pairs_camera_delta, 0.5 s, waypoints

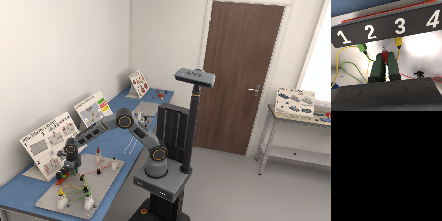R -556 372 1328, -10 91 41, 21 -38 90, 10. Base. Camera 987, 7 -91 -41

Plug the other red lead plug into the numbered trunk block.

position x=-27 y=-1 z=-1 grip=-10 | base forward=+0 left=+0 turn_left=+0.0
